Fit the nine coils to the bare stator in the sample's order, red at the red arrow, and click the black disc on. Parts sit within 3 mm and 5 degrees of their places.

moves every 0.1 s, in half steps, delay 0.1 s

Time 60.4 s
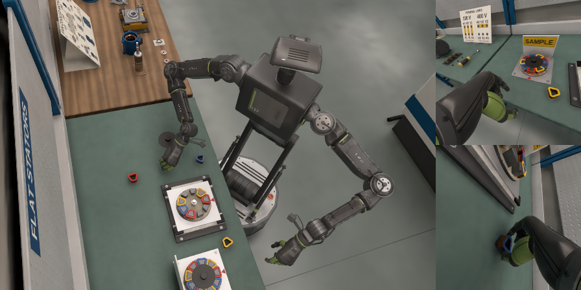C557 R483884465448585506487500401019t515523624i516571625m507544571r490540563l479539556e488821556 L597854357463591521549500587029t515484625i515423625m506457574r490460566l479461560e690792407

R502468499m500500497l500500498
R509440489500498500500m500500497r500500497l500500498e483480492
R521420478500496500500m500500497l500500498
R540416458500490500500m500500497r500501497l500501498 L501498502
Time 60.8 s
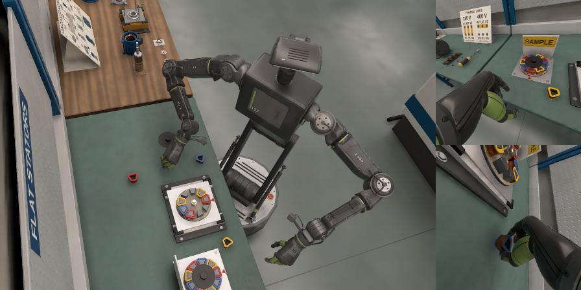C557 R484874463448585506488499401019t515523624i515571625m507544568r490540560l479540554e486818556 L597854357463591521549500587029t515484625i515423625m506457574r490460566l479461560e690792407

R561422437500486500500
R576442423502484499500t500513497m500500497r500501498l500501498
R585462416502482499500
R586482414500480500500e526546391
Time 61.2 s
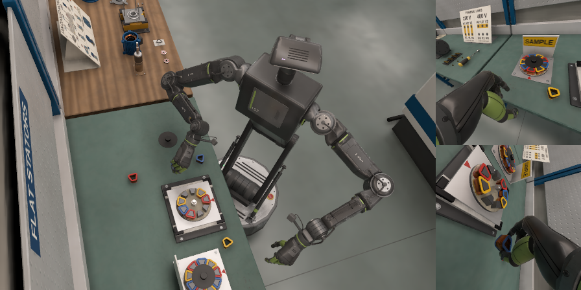C557 R498860448448585501499500400019t515523624i515571625m507544564r490541557l478541552e486825542 L597854357463591521549500587029t515484625i515423625m506457574r490460566l479461560e690792407

R581498419500480500500m500501499r500501499l500501499
R568510431500484500500
R552518448498488501500
R531522471498492501500r500501499
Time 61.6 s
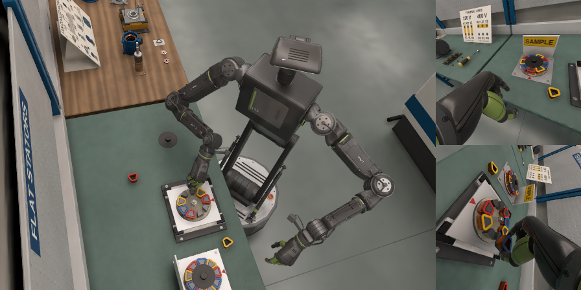C557 R515861431448585494512501401020t515523624i515571625m507545563r490542556l478542551e493834520 L597854357463591521549500587029t515484625i515423625m506457574r490460566l479461560e690792407

R516520489
R506510498
hold
hold
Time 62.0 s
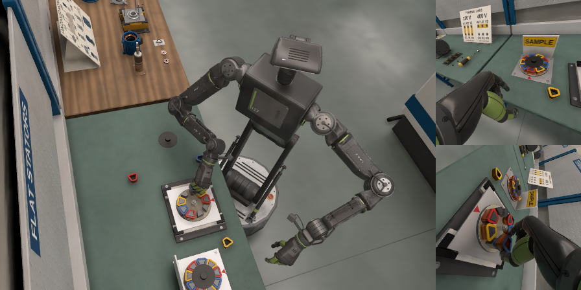C557 R518864428448585493515501401020t515523624i515571625m507545563r490542556l478542551e496836516 L597854357463591521549500587029t515484625i515423625m506457574r490460566l479461560e690792407

hold
hold
hold
R497498505
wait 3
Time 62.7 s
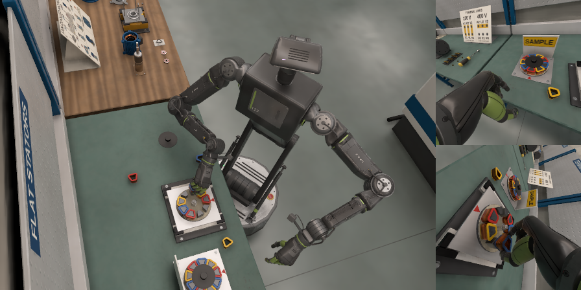C557 R518864428448585493515500401020t515523624i515571625m507545563r490542556l478542551e496836517 L597854357463591521549500587029t515484625i515423625m506457574r490460566l479461560e690792407

R499500502499498498500
R498504501
R496508501499498498500
R496508501499496498500
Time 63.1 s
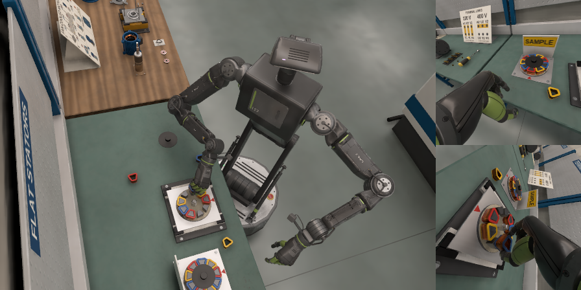C557 R517865428449586492516500401020t515523624i515571625m507545563r490542556l478542551e495836517 L597854357463591521549500587029t515484625i515423625m506457574r490460566l479461560e690792407

R497508503
R499508502
R499508502
R501510502
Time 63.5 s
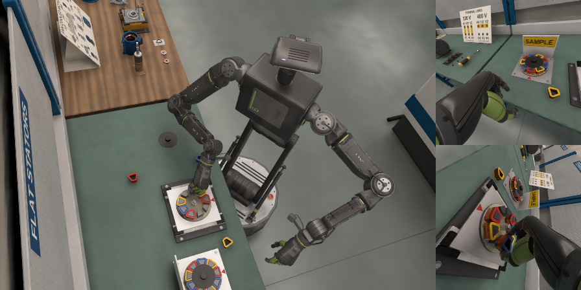C557 R517868428450586491517500401020t515523624i515571625m507545563r490542556l478542551e495836519 L597854357463591521549500587029t515484625i515423625m506457574r490460566l479461560e690792407

R501510502
R501510502
R501510502
R501510502
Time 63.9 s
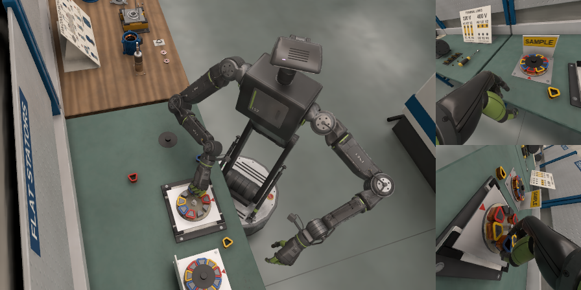C557 R517870428450586491517500401020t515523624i515570625m507545563r490542556l478542551e496837519 L597854357463591521549500587029t515484625i515423625m506457574r490460566l479461560e690792407

R501508502
R501508502
R499508502
R499508502
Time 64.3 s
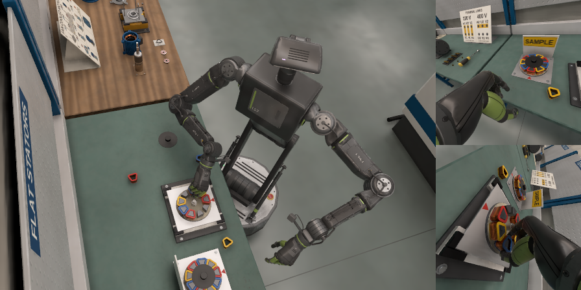C557 R517873428450586491517500401020t515523624i515570625m507545563r490542556l478542551e496837520 L597854357463591521549500587029t515484625i515423625m506457574r490460566l479461560e690792407

R499510502
R501508502
hold
hold
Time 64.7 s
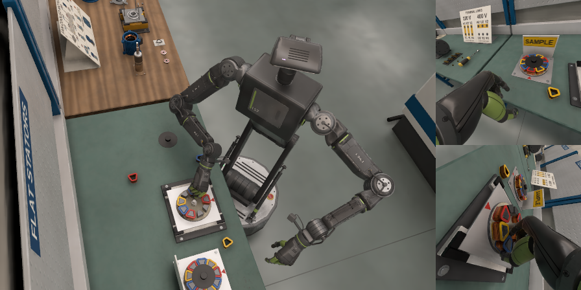C557 R517874428449586491517500401020t514523624i515570625m507545563r490542556l478542551e497838521 L597854357463591521549500587029t515484625i515423625m506457574r490460566l479461560e690792407

R499500502t500510498i502490498
R499498502t500504500i501497500
R499496502t500499500i500501500
R499492502t500497500i500503500
R499482502t500496500i500504500
R495470504
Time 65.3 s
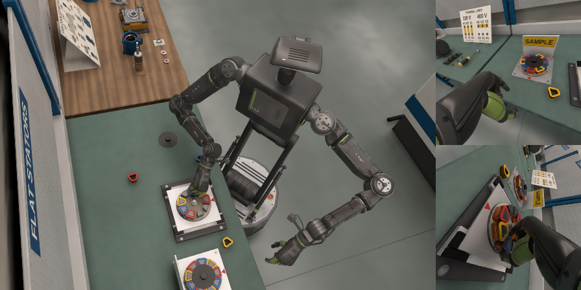C557 R517873428450586491517500401024t514520624i515573625m507545563r490542556l478542551e497837520 L597854357463591521549500587029t515484625i515423625m506457574r490460566l479461560e690792407

R472458510500498500500i500503500m500499503r500499502l500499501
R441452519500494500500t501498500i500502500m500499507r500498506l501498505e451454524
R408464526500492500500i500502500m500498507r500499505l500499504
R384480532500490500500m500499507r500499503l501498504
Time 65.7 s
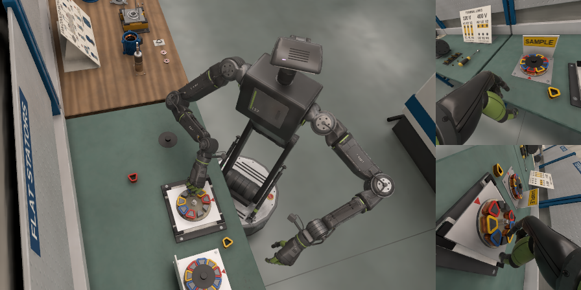C557 R511866429450586490519500402027t514518624i515576625m507544566r490541558l478541552e491832523 L597854357463591521549500587029t515484625i515423625m506457574r490460566l479461560e690792407

R375494535500488500500m499500505r500500502l500499504
R375502535499488502500r500500502l501499504
R377508534499490502500r500500502l500501503
R379516536500490500500m500500501r500500502l501500502
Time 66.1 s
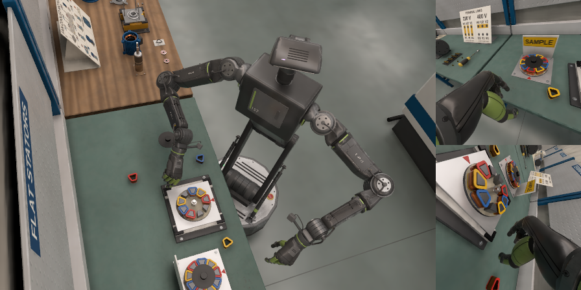C557 R484864436450585486527500404028t515517624i515577625m506543573r490541562l478539558e480817538 L597854357463591521549500587029t515484625i515423625m506457574r490460566l479461560e690792407

R381524535500490500500r500500502l500500501
R388530531499490502500r500500502
R409536525499492502500r500500502
R435538520500494500500
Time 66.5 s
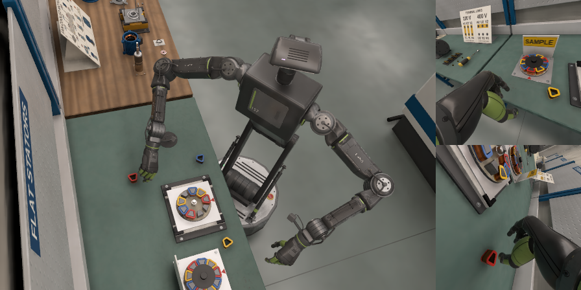C557 R458869443450585482535501406028t515517624i515577625m506543574r490541565l479539559e477807546 L597854357463591521549500587029t515484625i515423625m506457574r490460566l479461560e690792407

R464532512500496500500
R485524506
hold
R503502503
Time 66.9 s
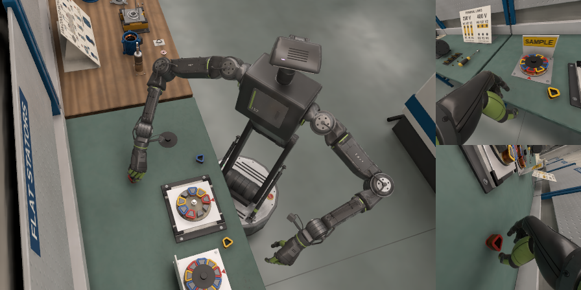C557 R448876445450585480537500407028t515517624i515577625m506543574r490541566l479539559e476807545 L597854357463591521549500587029t515484625i515423625m506457574r490460566l479461560e690792407

hold
hold
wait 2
R502498499
R504498499
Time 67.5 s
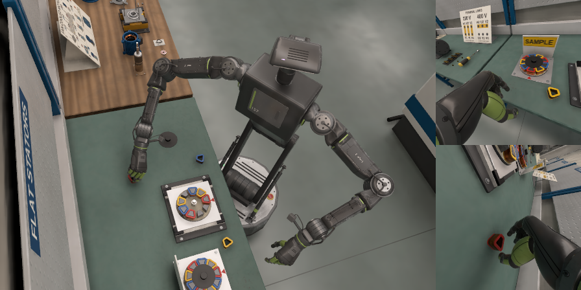C557 R448877445450585481537500407028t515517624i515577625m506543574r490541566l479539559e477807545 L597854357463591521549500587029t515484625i515423625m506457574r490460566l479461560e690792407

R502498499
hold
hold
hold
R502506501498500501500
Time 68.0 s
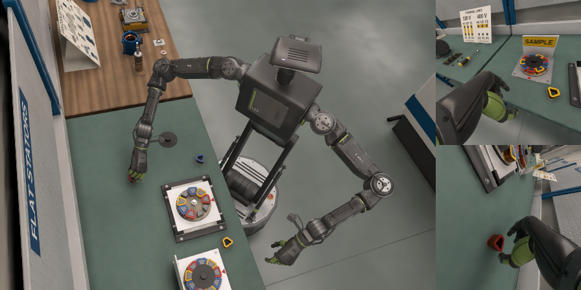C557 R448877445450585481537500407028t515517624i515577625m506543574r490541566l479539559e477807544 L597854357463591521549500587029t515484625i515423625m506457574r490460566l479461560e690792407

R502514501
R501522502
R501524502
R501518502
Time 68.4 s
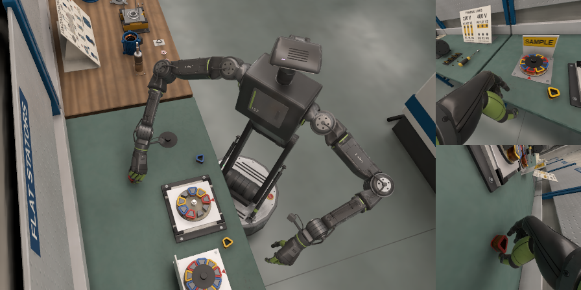C557 R448881445450584480537500407028t515517624i515577625m506543574r490541566l479539559e477809544 L597854357463591521549500587029t515484625i515423625m506457574r490460566l479461560e690792407

R501508502t500506500i500495500
R501504502t500512500i500489500
Ri500489500
R501500502t500501500i500498500
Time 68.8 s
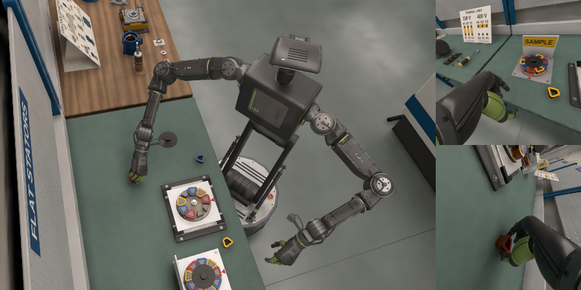C557 R448883445450584480537500407020t515522624i515572625m506543574r490541566l479539559e477810543 L597854357463591521549500587029t515484625i515423625m506457574r490460566l479461560e690792407

Rt501505498i501494498m500500498r500500498l500500499
Rt501511497i502488497m500500497r500500497l501500497
Rt502513497i502487497m500500497
R502496501t502514497i502487497m500500497r500500497
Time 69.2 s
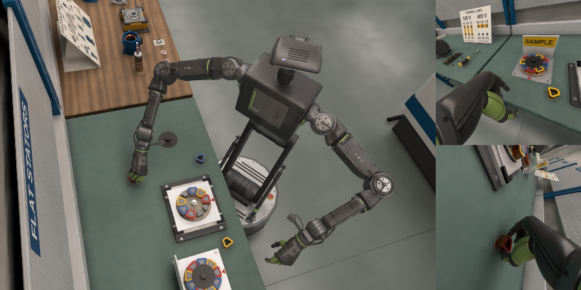C557 R448883445450584480537500407019t515523624i515571625m506543572r490541564l479539558e478810543 L597854357463591521549500587029t515484625i515423625m506457574r490460566l479461560e690792407

R502486501m500500497r500500497l501501497
R502468499500498500500t501514497m500500497
R513442494498496501500m500500497r499500497
R533424491500492500500i501487497m500500497r499500497l500500498
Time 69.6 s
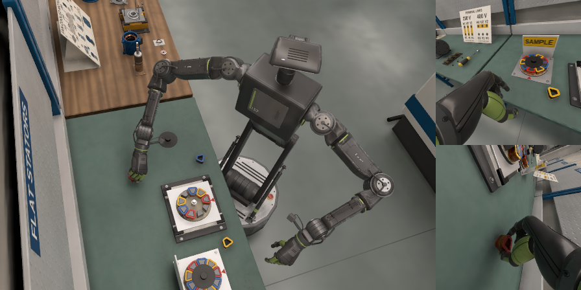C557 R449879445450584479538500408019t516523624i516571625m506543568r491541561l479540555e477809544 L597854357463591521549500587029t515484625i515423625m506457574r490460566l479461560e690792407

R559420481500486500500
R586428472500482500500m500500497r500501497l500500498
R602444465500478500500
R610460461500476500500e495504474
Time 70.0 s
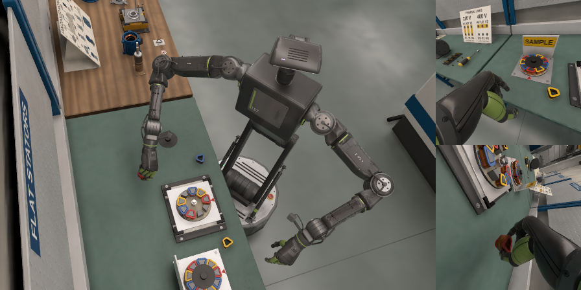C557 R464863440453584474548500412019t516523624i515571625m506543565r490541557l479540552e476804546 L597854357463591521549500587029t515484625i515423625m506457574r490460566l479461560e690792407

R614476462500474500500m500501499r500501499l500501499
R612486463500474500500
R613496465499474498500
R607504466499476498500m500501499r499502499l500501499
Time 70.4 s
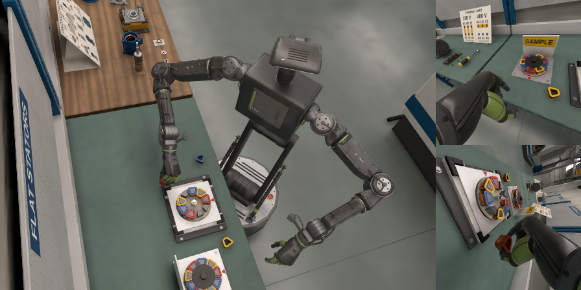C557 R489859431459584465564500424019t516523624i515571625m506544563r490542556l478541551e475807539 L597854357463591521549500587029t515484625i515423625m506457574r490460566l479461560e690792407

R591514470500480500500
R569520479500484500500
R542520488499490498500
R522516496
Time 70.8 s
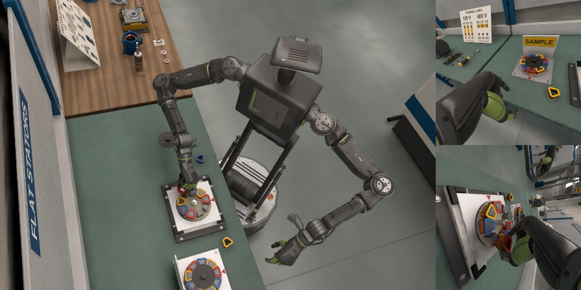C557 R507863424464584460575500433020t516523624i515571625m506545563r489543556l478542550e478814529 L597854357463591521549500587029t515484625i515423625m506457574r490460566l479461560e690792407

R509510502500498500500
hold
hold
hold
hold
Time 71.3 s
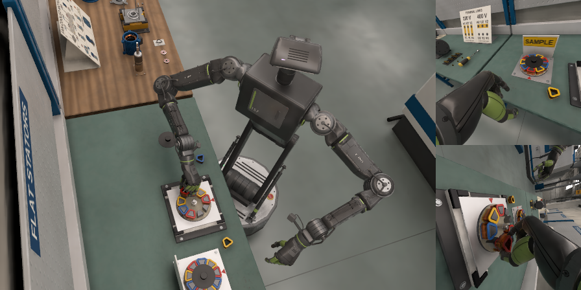C557 R509865424465584460576500434020t516523624i515571625m506545562r489543556l478542550e479816527 L597854357463591521549500587029t515484625i515423625m506457574r490460566l479461560e690792407

hold
R497498503
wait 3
R501500502t500513497
R501504502
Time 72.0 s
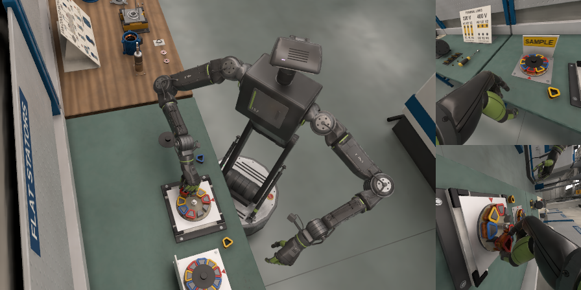C557 R508865424465584460575500434020t516523624i515571625m506545562r489543556l478542550e479816527 L597854357463591521549500587029t515484625i515423625m506457574r490460566l479461560e690792407

R502508501
R502508501502498499500
R501508502
R498508501
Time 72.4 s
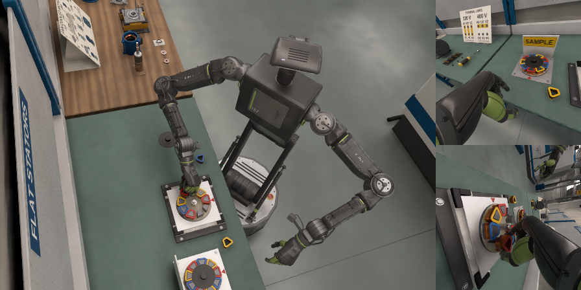C557 R509867424465585460576501435020t515523624i515571625m506545562r489543556l478542550e479817527 L597854357463591521549500587029t515484625i515423625m506457574r490460566l479461560e690792407

R501510502
R501508502
R501508502
R501508502
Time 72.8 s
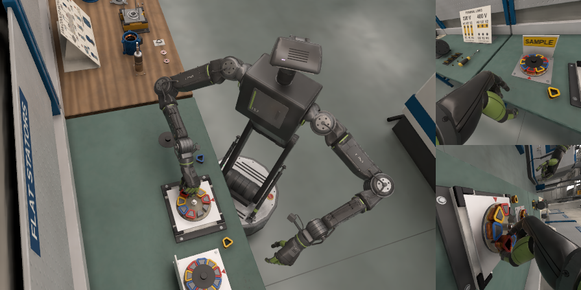C557 R509869423465585460576501435020t515523624i515571625m506545562r489543556l478542550e480818527 L597854357463591521549500587029t515484625i515423625m506457574r490460566l479461560e690792407

R501510504
R499510504
R499510502
R501508502
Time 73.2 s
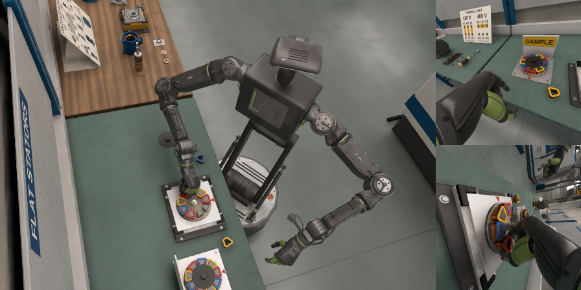C557 R509872423465585460576501435020t515523624i515571625m506545562r489543556l478542550e480818527 L597854357463591521549500587029t515484625i515423625m506457574r490460566l479461560e690792407

R501508502
R501510504
R501506504
R501502502
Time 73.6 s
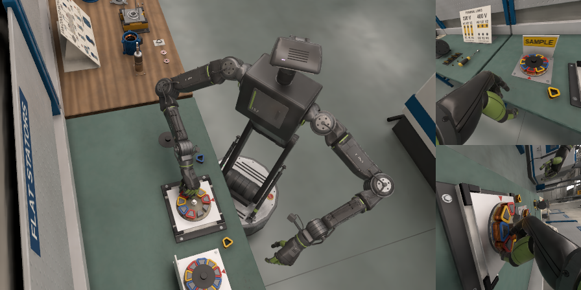C557 R509874423465585460576501435020t515523624i515571625m506545562r489543556l478542550e481820527 L597854357463591521549500587029t515484625i515423625m506457574r490460566l479461560e690792407

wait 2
R499500502t501510498i502490498
R499498502t500503500i501497500
R499496502t500499500i500501500
R499492502t500497500i500503500
R501482502t500496500i500504500
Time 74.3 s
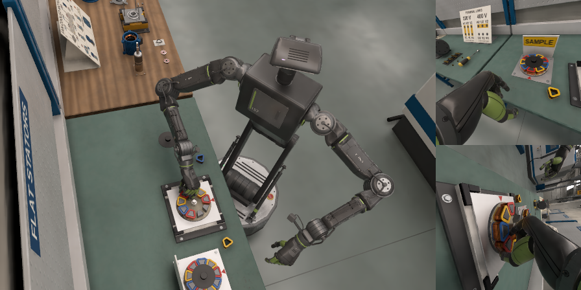C557 R509874423465585460576501435021t515522624i515572625m506545562r489543556l478542550e481819527 L597854357463591521549500587029t515484625i515423625m506457574r490460566l479461560e690792407

R502468506i500503500
R506454529500490500500t500497500m500499503r500499502l500499501
R515448560500480500500i500502500m500499507r501496504l501498505
R524462593500468500500t500498500m500499509r500499505l500499504
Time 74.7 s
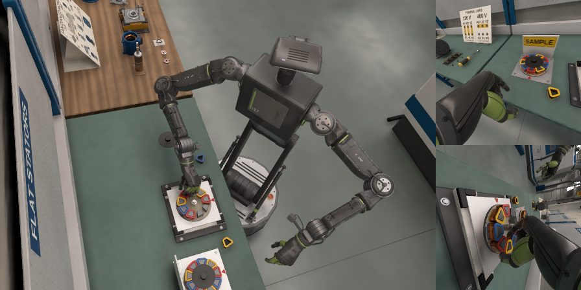C557 R509868426466585459578501437027t515518624i515575625m506545563r489543556l478542551e479816529 L597854357463591521549500587029t515484625i515423625m506457574r490460566l479461560e690792407

R530484616501460498500m500499507r500497505l501498504
R530500624501456498500m500500505r500500506l501499504
R530510624501456498500l501499504
R531522620501458498500l500500503
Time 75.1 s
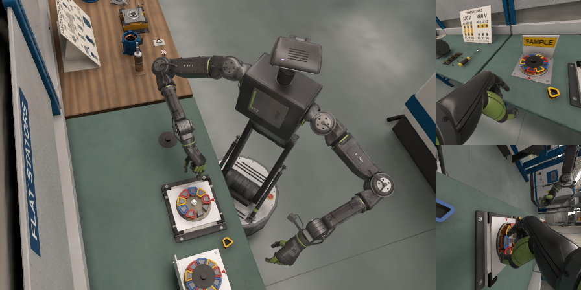C557 R516863449479585452592501461028t514517624i515577625m506543572r490540562l478539556e475803546 L597854357463591521549500587029t515484625i515423625m506457574r490460566l479461560e690792407

R531532612501460498500m500500501r500500502l500500502
R525540591501468498500
R518544566501476498500
R511538539502486499500
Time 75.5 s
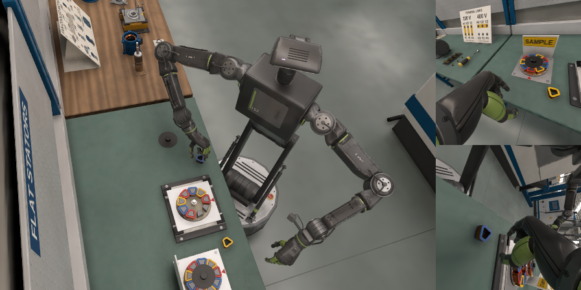C557 R523870472494586449599500488029t514517624i515577625m506543574r490540566l478539559e478795559 L597854357463591521549500587029t515484625i515423625m506457574r490460566l479461560e690792407

R505528519500494500500
R502514508500498500500
hold
hold
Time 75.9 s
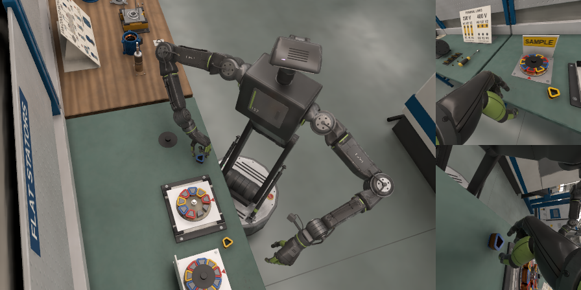C557 R524877477497586448600500495029t514517624i515577625m506543574r490540566l479539559e478796560 L597854357463591521549500587029t515484625i515423625m506457574r490460566l479461560e690792407

R500506500
R502516499
R502526501502500499500
R501528502
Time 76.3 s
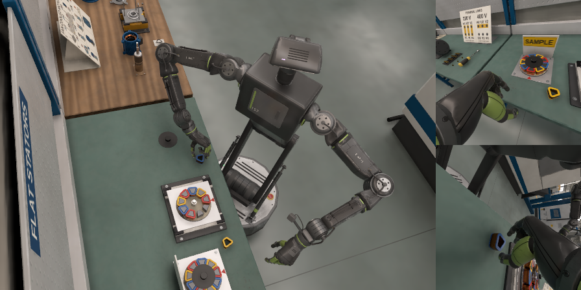C557 R524878477497586449600500495029t514517624i515577625m506543574r490540566l479539559e478798560 L597854357463591521549500587029t515484625i515423625m506457574r490460566l479461560e690792407

R501520502
R501512504t501506500i500495500
R501506504t500512500i500489500
R501504502i500489500
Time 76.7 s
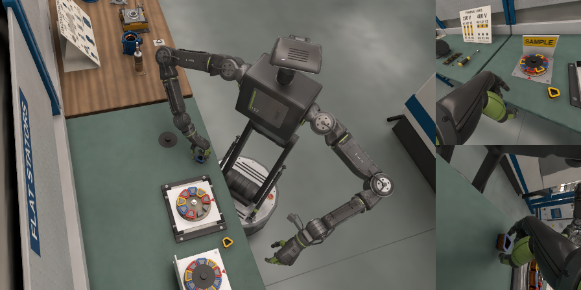C557 R524883477498586450600500495028t515517624i515576625m506543574r490540566l479539559e479800558 L597854357463591521549500587029t515484625i515423625m506457574r490460566l479461560e690792407

Rt500501500i500499500
Rt501505499i501494499m500500498r500500498l500501499
Rt502511497i502489497m500500497r500500497l501500497
Rt502512497i502487497
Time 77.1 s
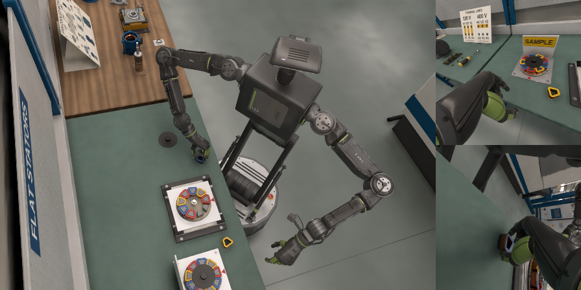C557 R524884477498586449600500495020t514522624i515572625m506543573r490540565l478539559e479801558 L597854357463591521549500587029t515484625i515423625m506457574r490460566l479461560e690792407

R501498502t502515497i502485497m500500497r500500497l501501497
R501486502m500500497r500500497l501501497
R501468498m500500497
R501442483500502500500m500500497r500500497l500500498
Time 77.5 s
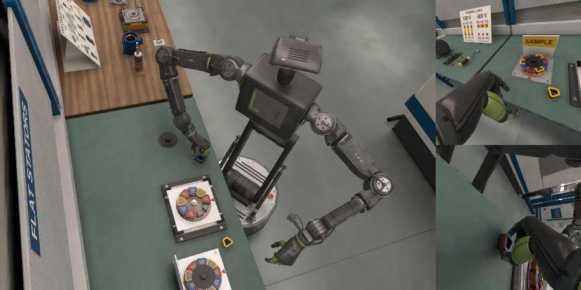C557 R524882477498586450600500495019t515523624i515571625m506543569r490540561l479540555e479800558 L597854357463591521549500587029t515484625i515423625m506457574r490460566l479461560e690792407

R505422465500504500500
R508420433498510501500m500500497r500501497l500500498e487496462
R513432403500514500500
R514448386500516500500m500500497r500501498l500501498
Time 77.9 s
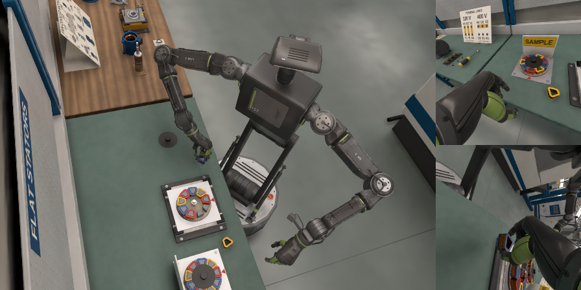C557 R526867466495586449599500490019t515523624i515571626m506543566r490540558l479540553e477797556 L597854357463591521549500587029t515484625i515423625m506457574r490460566l479461560e690792407

R514462380500518500500
R515474375498518501500
R515486375498518501500m500501499r499501499l500501499
R514496380500520500500
